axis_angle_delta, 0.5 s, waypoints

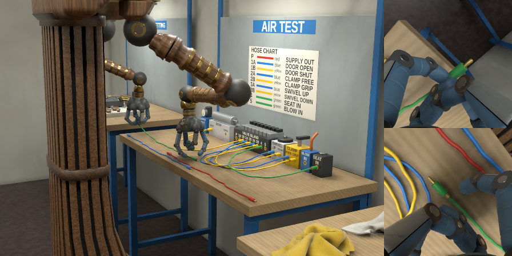R 422 -14 25, 0 -17 -98, -2 98 -17, 0, tips 0 35 115, 38 0 173, 0 -6 140, -38 0 173. L 413 673 40, -1 17 -98, -5 98 17, 0, tips 0 -35 115, 11 -1 156, 0 7 140, -11 -1 156. Base. Camera -643 -2087 628, 45 87 -20, 89 -46 0

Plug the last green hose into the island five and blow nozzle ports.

right position: 0.1 -0.5 -2.3; rotation: 0.79 -0.59 -0.15 0.1; thumb: 0.0 -0.1 0.5; index: -2.0 0.0 -1.0; middle: 0.0 -0.6 -0.9; ring: 2.0 0.0 -1.0
left position: 0.0 0.0 0.0; thumb: 0.0 0.1 0.4; index: -0.8 0.0 -0.6; middle: 0.0 0.5 -0.9; ring: 0.8 0.0 -0.6
base: 0.0 0.0 0.0
